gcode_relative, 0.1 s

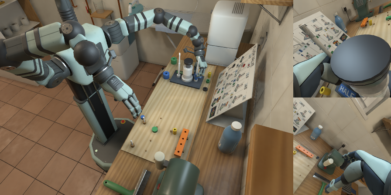R 537 -187 418, 0 0 -100, 100 0 0, 81, tips 13 -10 103, 18 89 104, 3 90 105, -11 90 102. L 526 421 77, -12 -31 -94, -92 40 -1, 14, tips 14 -24 104, 21 -51 106, 6 -51 105, -8 -36 47. Base. Camera 852 -433 883, -45 49 -75, 80 59 -9

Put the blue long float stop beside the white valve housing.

T2 G91 G1 X-0.7 Y0.6 Z1.2 A0.0 B0.0 C0.0 S0.5
T2 M100 (thumb) -0.9 6.1 1.0
T2 M100 (index) 1.0 -4.1 1.0
T2 M100 (middle) 0.9 -4.0 1.1
